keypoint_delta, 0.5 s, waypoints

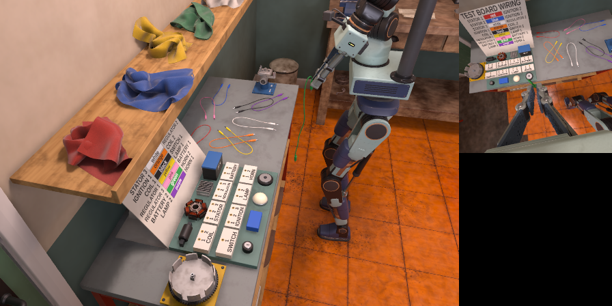R 245 514 907, -44 89 9, 18 -1 98, 8. Base. Camera 1721, -2 66 75, 100 3 0

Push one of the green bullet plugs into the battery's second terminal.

R501500498501501508499500499 B500493501
